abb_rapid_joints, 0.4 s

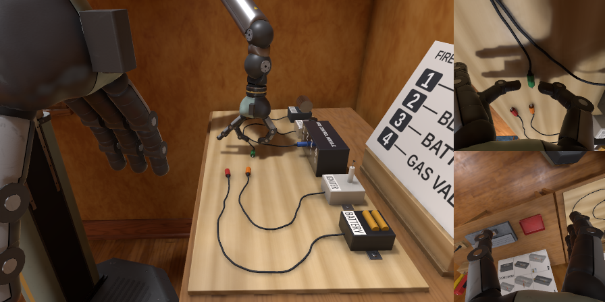R joints -37 133 20 106 -57 25 45, 497 -407 315, 0 0 -100, 0 100 0, 126, tips 0 -75 145, 23 74 147, 0 74 147, -23 74 147. L joints 82 46 -122 91 -50 -1 -48, 489 289 37, -3 -10 -99, 100 -5 -3, 26, tips 0 23 129, 23 -99 132, 0 -21 130, -23 -103 129. Torso joints 828. Base. Camera 652 -559 452, -25 85 -46, 96 27 -3
T_ROB_R: MoveAbsJ [-36.6,132.5,19.9,106.5,-56.6,24.7,45.1], vmax, fine, tool0;
T_ROB_R: g_MoveTo 126.1;
T_ROB_R: Set_thumb [0.0,-75.3,145.1];
T_ROB_R: Set_index [23.0,73.6,146.7];
T_ROB_R: Set_middle [0.0,73.6,146.7];
T_ROB_R: Set_ring [-23.0,73.6,146.7];
T_ROB_L: MoveAbsJ [82.4,45.9,-121.8,90.8,-50.1,-0.6,-48.2], vmax, fine, tool0;
T_ROB_L: g_MoveTo 25.9;
T_ROB_L: Set_thumb [0.0,23.0,128.6];
T_ROB_L: Set_index [23.0,-98.8,132.4];
T_ROB_L: Set_middle [0.0,-20.6,130.4];
T_ROB_L: Set_ring [-23.0,-102.6,129.2];
Set_torso [827.7];
Set_base [0.0,0.0,0.0];

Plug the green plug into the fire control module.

T_ROB_L: MoveAbsJ [81.4,45.5,-122.0,89.8,-49.0,-0.7,-49.6], vmax, fine, tool0;
T_ROB_L: g_MoveTo 26.0;
T_ROB_L: Set_thumb [0.0,23.5,128.2];
T_ROB_L: Set_index [23.0,-102.8,129.5];
T_ROB_L: Set_middle [0.0,-19.9,130.4];
T_ROB_L: Set_ring [-23.0,-102.7,129.5];
Set_base [-0.1,-0.2,0.0];
